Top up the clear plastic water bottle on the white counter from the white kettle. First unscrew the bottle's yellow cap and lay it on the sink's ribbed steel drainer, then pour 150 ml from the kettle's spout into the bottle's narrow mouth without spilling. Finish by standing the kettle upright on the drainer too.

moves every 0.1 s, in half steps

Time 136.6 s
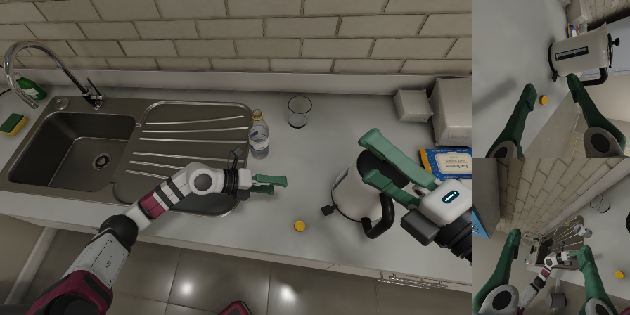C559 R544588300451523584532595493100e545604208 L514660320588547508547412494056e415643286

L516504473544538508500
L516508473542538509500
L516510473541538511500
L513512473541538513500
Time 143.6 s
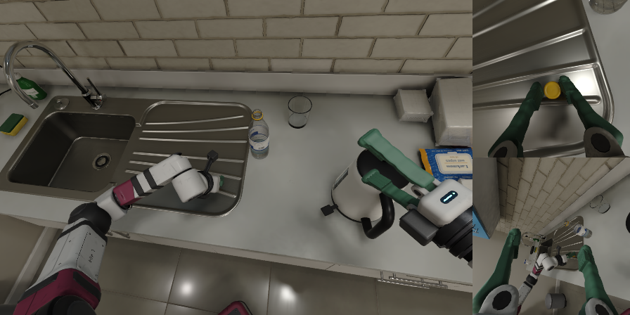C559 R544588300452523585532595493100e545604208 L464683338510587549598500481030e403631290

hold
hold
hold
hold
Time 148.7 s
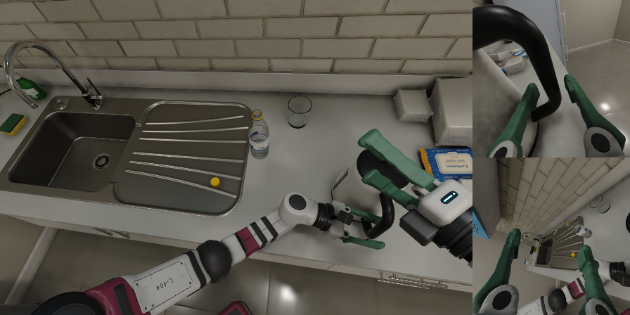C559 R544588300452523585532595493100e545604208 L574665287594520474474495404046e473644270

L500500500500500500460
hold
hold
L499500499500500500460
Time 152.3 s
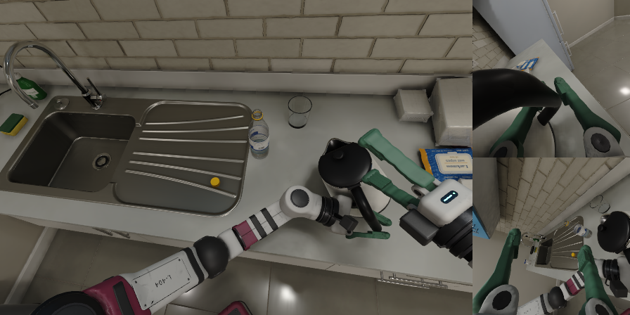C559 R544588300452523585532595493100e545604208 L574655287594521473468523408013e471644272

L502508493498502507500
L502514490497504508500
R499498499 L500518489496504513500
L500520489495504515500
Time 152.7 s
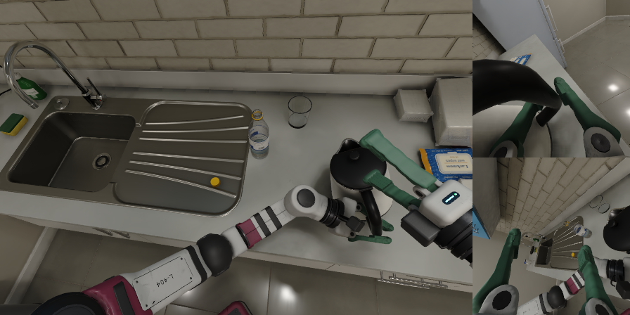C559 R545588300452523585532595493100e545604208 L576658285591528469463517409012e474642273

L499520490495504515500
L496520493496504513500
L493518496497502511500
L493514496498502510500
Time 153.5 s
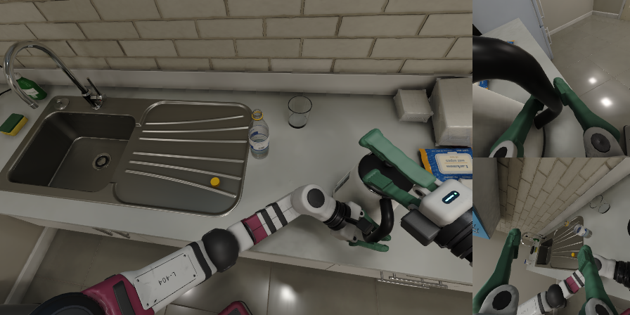C559 R545588300452523585532595493100e545604208 L575665281582542461456503410010e478637275

hold
hold
L499504501496498499526
hold
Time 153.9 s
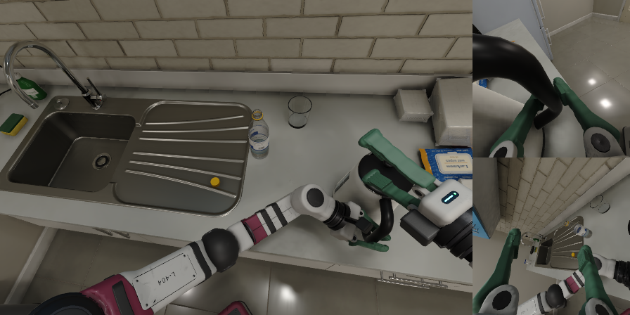C559 R545588300452523585532595493100e545604208 L575665281582541461456502410010e478637275

L499504501500500500500
hold
hold
hold
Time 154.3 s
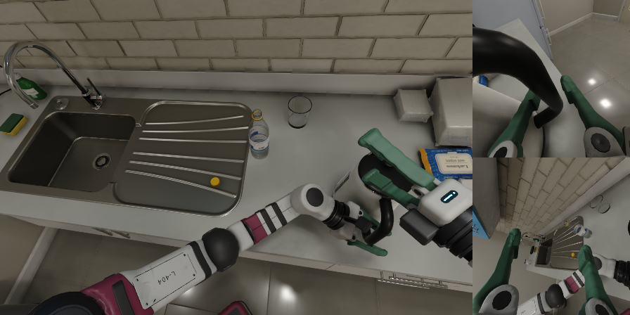C559 R545588300452523585532595493100e545604208 L575665282582541461456502410036e478637275

R499498499
L499500499499498499500
L499500501497496497500
L497500503494492491500
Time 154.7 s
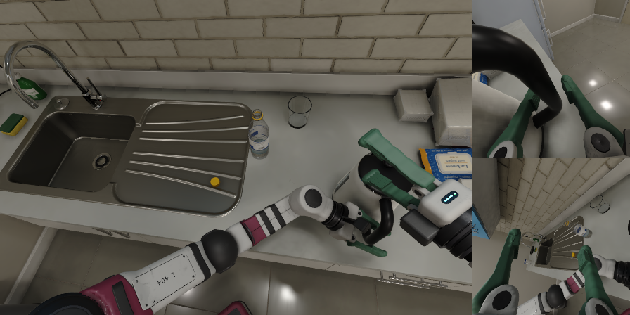C559 R544588300452523585532595493100e545604208 L575665282584539462458502409036e477638274

L497498503492486486500
L496500504490484484500
L496498504489482483503
L496498504489482480500
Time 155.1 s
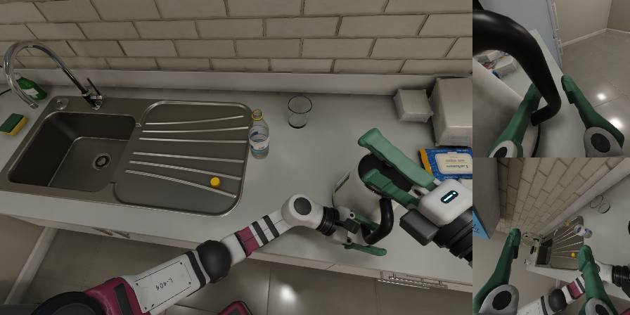C559 R544588300452523585532595493100e545604208 L574665283592525470470499405036e473644270

L496498507489482480500
L496500507489482483500
L496498504490484484500
L496498504493486487500
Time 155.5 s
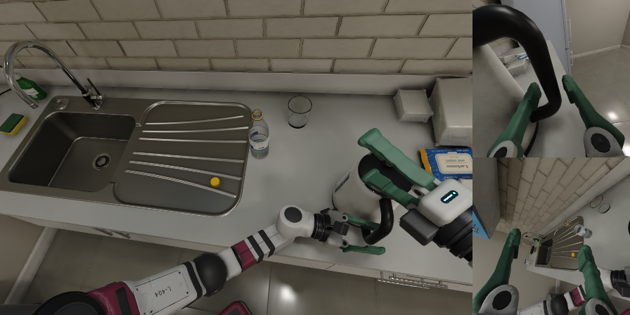C559 R544588300452523585532595493100e545604208 L573665284598511481481495402039e470649264

L497500503494490491500
hold
hold
L500500500500500500461
hold
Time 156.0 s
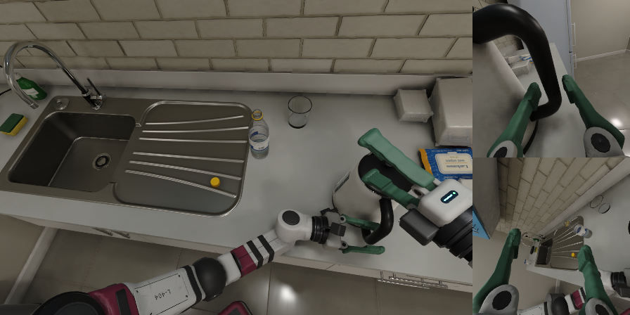C559 R544588300452523585532595493100e545604208 L573665284598508484484493401039e469650262

hold
hold
hold
hold
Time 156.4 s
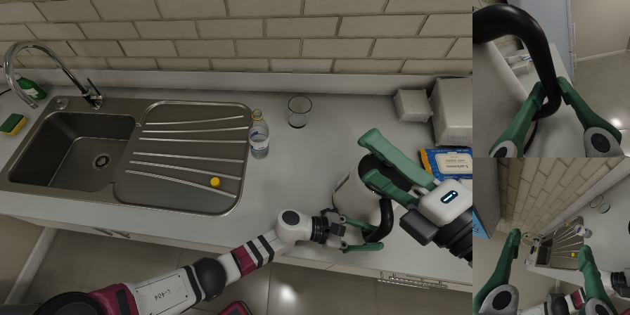C559 R544588300452523585532595493100e545604208 L573665284598508484484493401020e469650262

hold
hold
hold
hold
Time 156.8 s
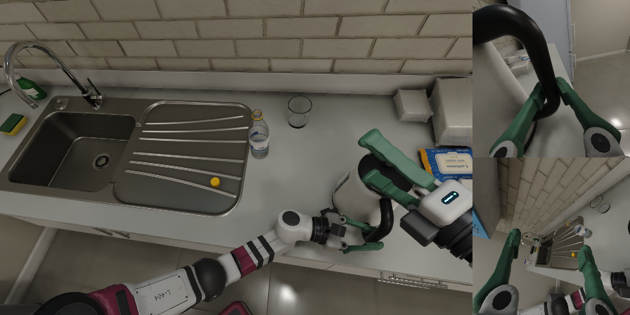C559 R544588300452523585532595493100e545604208 L573665284598508484484493401015e469650261

hold
hold
L500498503501500499500
L500496503506500497500
L500494503511500497500
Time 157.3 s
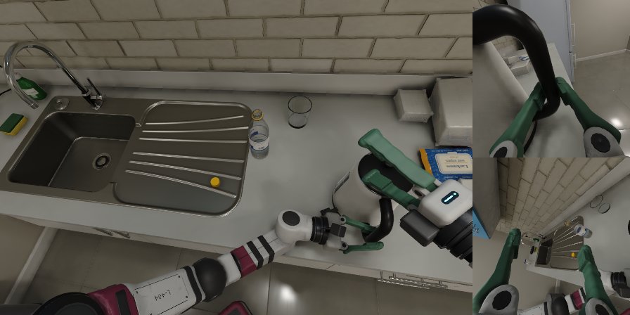C559 R544588300452523585532595493100e545604208 L573665284598508484484494401015e469650261

L500490503517502497500
L499488501524502496500
L499484501528502495500
L499480499530502493500
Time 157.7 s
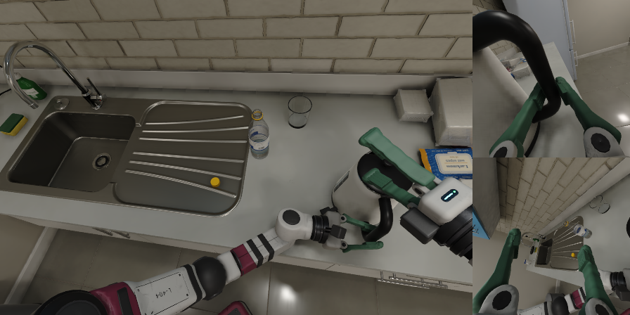C559 R545589301452523584532595493100e545604208 L573665285598509484483503401017e469651262

L499476496530502493500
L497474494527502493500
L496474496526502495500
L496472496521502496500
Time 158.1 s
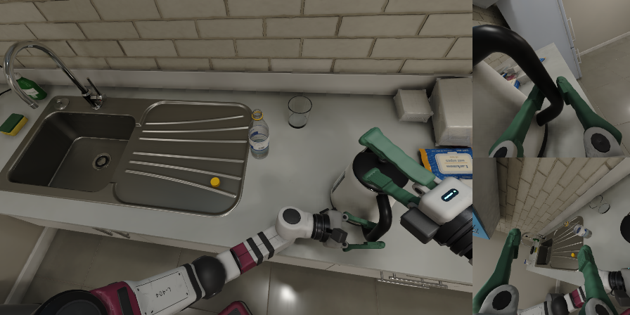C559 R545589300452523585532595493100e545604208 L573662285598509483482517403021e468651262

L497468497518500496500
L497470497516500496500
L497478497514500497500
L496486496
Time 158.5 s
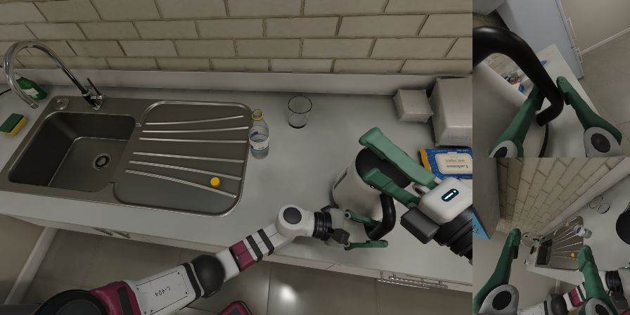C559 R545589300452523585532595493100e545604208 L573658285598509484482521404020e468651263

hold
hold
L497492497511500497500
L497492497514500497500
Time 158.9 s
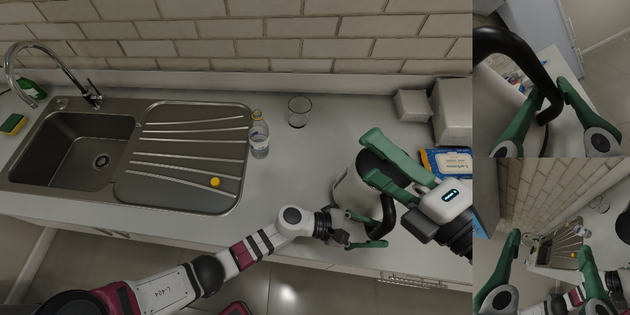C559 R545589300452523585532595492100e545604208 L573657285598508484482522404020e468651263

L493488498513502499500
L486482500508502500500
L477476505507502502500
L466472508504504501500
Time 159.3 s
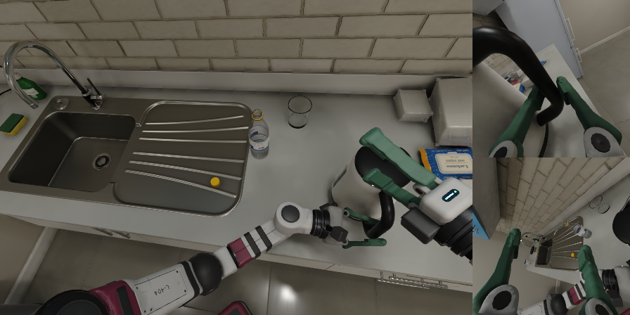C559 R545589300452523585531595493100e545604208 L571656285598510482481521404021e466651264

L455466513500504500500
L446460516496506501500
L437454519494508503500
L429450521494508503500
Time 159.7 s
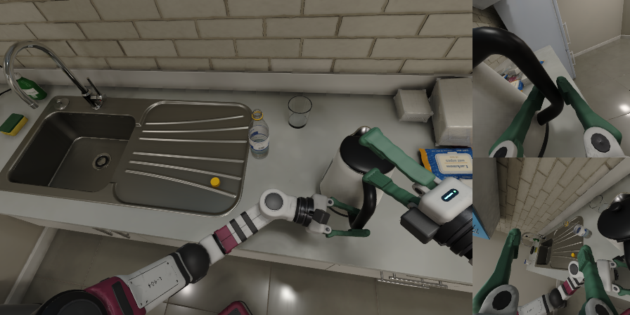C559 R545589301452523584531595493100e545604208 L560649290597512477476510404021e457652271

L425448523491506503500
L425448520491506503500
L423448516490506501500
L423448516490506501500
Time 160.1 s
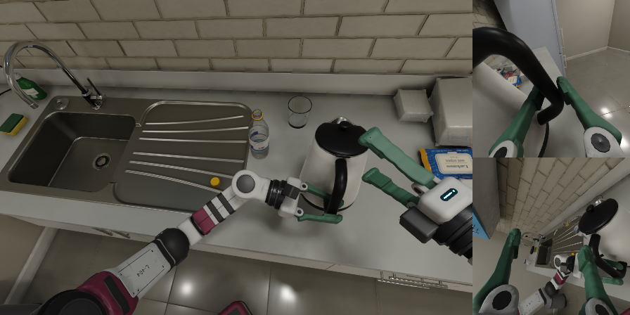C559 R545589301452523584532595493100e545604208 L544640295595512471471494404021e444650280

L425448514490508501500
L426448513492508500500
R496500496 L425448511490506501500
R493502498 L426448510490506501500
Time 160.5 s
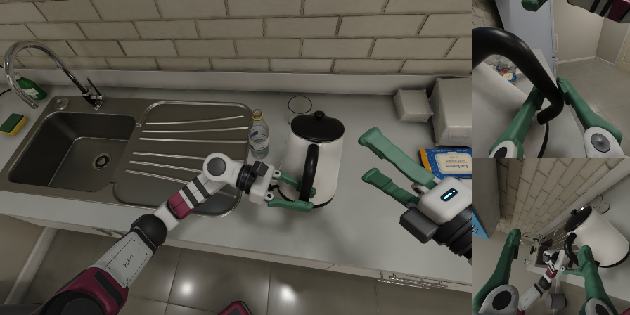C559 R545589301452523584532595493100e545604208 L530632298593511464467481408021e430645287

R490508504 L428448509489506503500
R486514508 L428448509489506503500
R483520514 L426450507489506503500
R480528519 L429450507487506504500
